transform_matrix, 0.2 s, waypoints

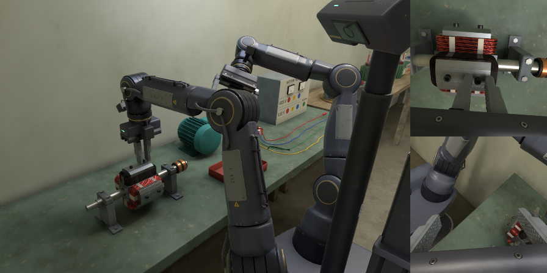R 348 -30 330, -36 71 -60, 66 65 37, 110. L 510 179 171, 0 0 -100, -2 -100 0, 18. Base. Camera -183 600 599, 65 -64 -41, -70 -71 1
right matrix: -0.654 0.665 -0.360 0.348 0.268 0.649 0.712 -0.030 0.707 0.369 -0.603 0.330; gripper: 0.110
left matrix: 1.000 -0.015 0.002 0.510 -0.015 -1.000 -0.005 0.179 0.002 0.005 -1.000 0.171; gripper: 0.018
base: 0.000 0.000 0.000

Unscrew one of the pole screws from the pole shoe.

right matrix: -0.655 0.664 -0.360 0.348 0.268 0.650 0.711 -0.029 0.706 0.370 -0.604 0.330
left matrix: 0.654 -0.757 -0.004 0.510 -0.757 -0.654 -0.002 0.179 -0.001 0.004 -1.000 0.171
base: 0.000 0.001 0.000
